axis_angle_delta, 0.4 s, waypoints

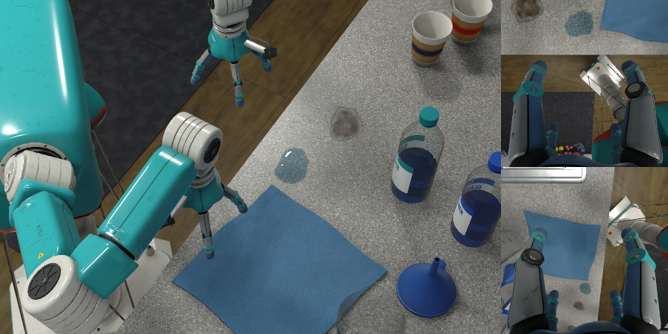R 291 -382 264, 0 0 -100, 0 100 0, 126, tips 0 -73 123, 72 0 123, 0 72 123, -72 0 123. L 415 -56 233, 0 0 -100, 0 -100 0, 126, tips 0 73 123, 73 0 123, 0 -73 123, -73 0 123. Camera 214 -1125 1468, 12 56 -82, 97 -23 -1

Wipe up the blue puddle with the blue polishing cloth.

right position: 0.7 0.5 -0.3; rotation: 0.00 0.00 1.00 4.5; gripper: 11.0; thumb: 0.0 1.2 0.0; index: -1.2 0.0 0.0; middle: 0.0 -1.2 0.0; ring: 1.2 0.0 0.0
left position: -0.1 0.1 -0.1; rotation: -0.66 -0.26 -0.71 2.1; gripper: 11.0; thumb: 0.0 -1.2 0.0; index: -1.2 0.0 0.0; middle: 0.0 1.2 0.0; ring: 1.2 0.0 0.0
